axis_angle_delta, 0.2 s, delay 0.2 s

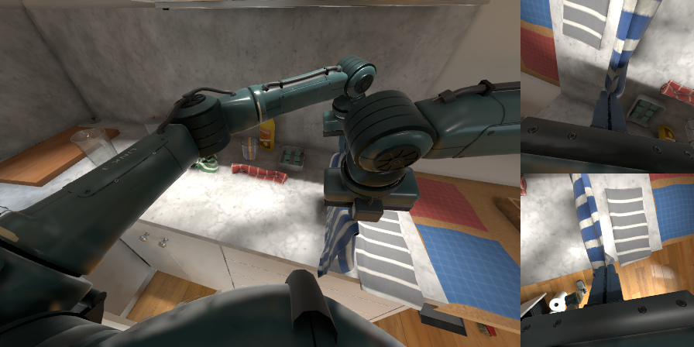R 342 -122 1153, 27 -26 -93, -8 -97 25, 2. L 572 -132 1152, 28 -26 -93, 6 97 -25, 2. Base. Head 12 42. Camera 111 18 1432, 73 15 -67, 21 -98 0

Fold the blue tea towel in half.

right position: -0.1 -1.9 0.6; rotation: -0.99 -0.11 0.04 1.3; gripper: 0.3
left position: -0.1 -1.8 0.6; rotation: -1.00 -0.09 0.03 1.3; gripper: 0.3
head: 0.2 0.0
